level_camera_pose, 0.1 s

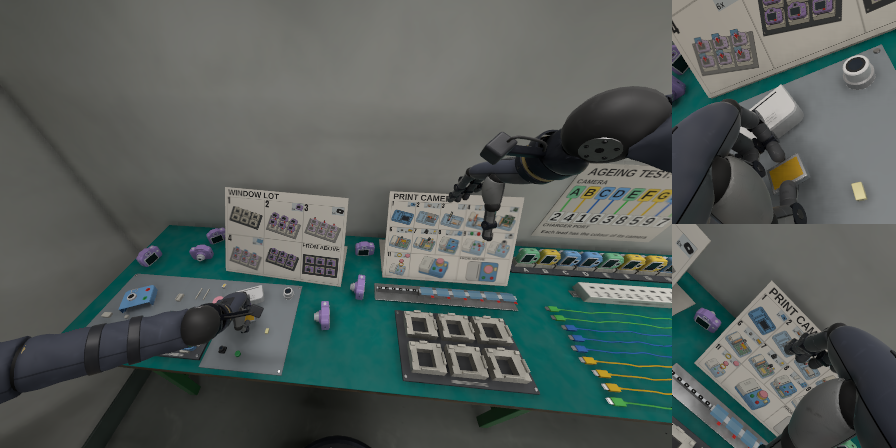R 261 270 347, 0 100 0, -11 0 99, 96, tips 15 -12 123, 21 106 124, 4 106 125, -13 107 122, -28 104 102. L -251 626 314, 10 99 2, 19 0 -98, 10, tips 18 -29 107, 18 -63 108, 7 -44 63, -10 -42 56, -22 -41 51. Base. Camera 657, 0 65 76, 100 0 0
R565568337500600500489500599096t500500500i500500500m500500500r500500500l500500500 L437656329510599502519500402010t500500500i500500500m500500500r500500500l500500500 B500500500

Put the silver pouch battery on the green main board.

L437654329510599502518500402000t499495497i501508497m500499499r500498499l500499499
